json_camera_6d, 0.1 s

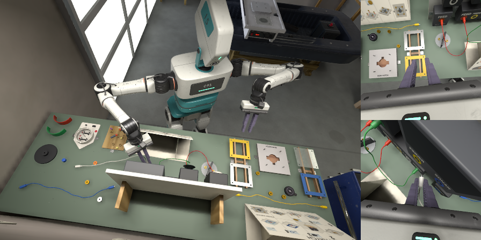R -176 228 947, 19 77 61, -85 44 -29, 13. L 364 53 978, -8 84 54, -100 -8 -2, 25. Base. Camera 1112, 6 -53 -85
{"right": {"position": [-0.176, 0.228, 0.947], "rotation": [0.493, 0.459, -0.739, -0.849, 0.440, -0.293], "gripper": 0.013}, "left": {"position": [0.364, 0.053, 0.978], "rotation": [-0.025, 0.539, -0.842, -0.996, -0.083, -0.024], "gripper": 0.025}, "base": [0.000, 0.000, 0.000]}

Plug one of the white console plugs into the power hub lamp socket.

{"right": {"position": [-0.146, 0.242, 0.965], "rotation": [0.358, 0.522, -0.774, -0.925, 0.312, -0.217], "gripper": 0.000}, "left": {"position": [0.364, 0.053, 0.978], "rotation": [-0.025, 0.538, -0.842, -0.996, -0.083, -0.024], "gripper": 0.025}, "base": [0.000, 0.000, 0.000]}
